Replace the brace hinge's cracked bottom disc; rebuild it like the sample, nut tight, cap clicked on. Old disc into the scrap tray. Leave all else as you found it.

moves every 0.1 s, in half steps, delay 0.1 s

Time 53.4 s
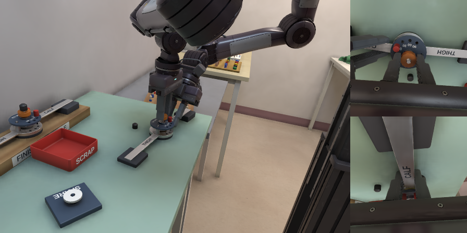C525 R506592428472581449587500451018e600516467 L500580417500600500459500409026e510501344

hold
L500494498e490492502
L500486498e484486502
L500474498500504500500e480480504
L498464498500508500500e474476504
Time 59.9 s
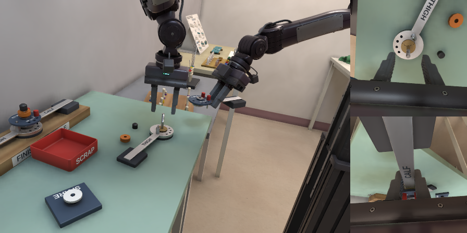C525 R536576438451582470551500414018e645496457 L500578417500600499400500507045e493482349

L502542498
L502544498
L502536496
L502526496
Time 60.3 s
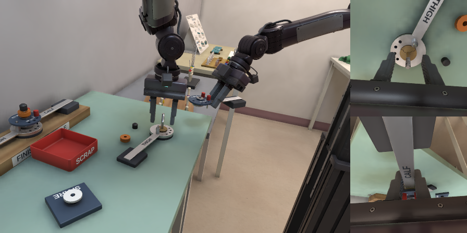C525 R536576438451582470551500414018e645496457 L501587417500600499400500507045e496485351

L502516498
L502508500
hold
hold
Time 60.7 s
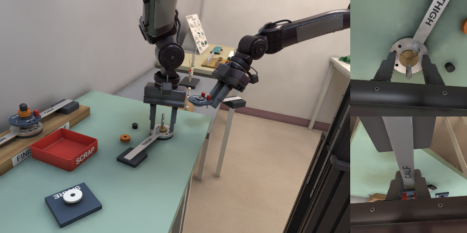C525 R536576438451582470551500414018e645496457 L500590417500600499400500507045e497486351

hold
L500498498502502500460
L500498498502502500460
L502498496500500500460
L502498498
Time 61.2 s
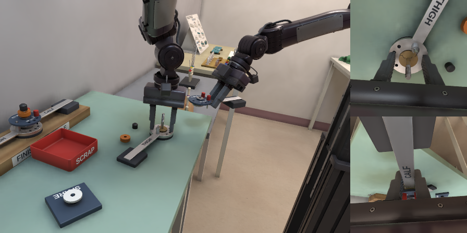C525 R536576438451582470551500414018e645496457 L500590417500600500400500508045e496486351

hold
L502500500500500500466
hold
hold
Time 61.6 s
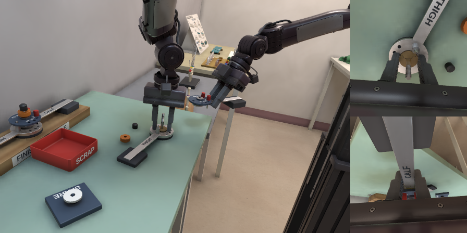C525 R536576438451582470551500414018e645496457 L500590417500600500400500508031e496486351

L502496498
L502492498
L500484498
L500474498
L502466498
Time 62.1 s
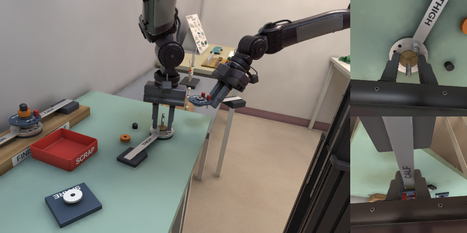C525 R536576438451582470551500414018e645496457 L500587417500600500400500508031e496485350

L502462498
L500460498
L500460498e486478498
L502464498e488480498
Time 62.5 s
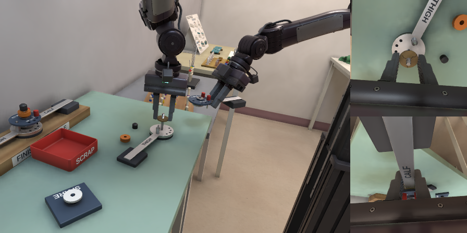C525 R536576438451582470551500414018e645496457 L500579417500600500400500508031e493481349

L500470498
L490480490
L474490480
L450498466
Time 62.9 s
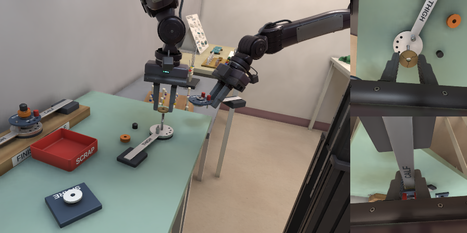C525 R536576438451582470551500414018e645496457 L499574416500600500400500508031e492479346

L428502453
L414504443
L409504439
L407504437
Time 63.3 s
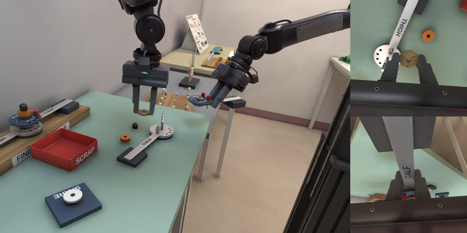C525 R536576438451582470551500414018e645496457 L482575405500600500400500508031e490475337

L407502439
L409502439
L408504441e492482496
L416512445
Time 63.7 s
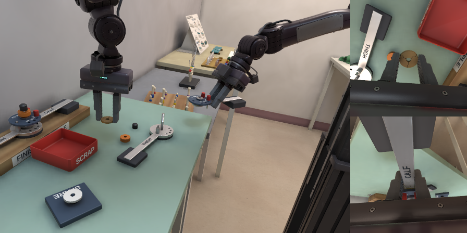C525 R536576438451582470551500414018e645496457 L461576392500600500400500508031e489471333

L428520453
L450536466
L474552482
L492556494
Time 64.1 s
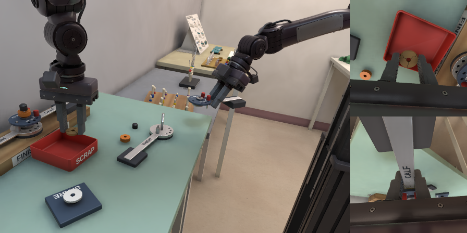C525 R536576437451582470551500414018e645496457 L447583383501600500400501508031e489474338

L500550498500500502500
L502534500
L502518500
L502506498
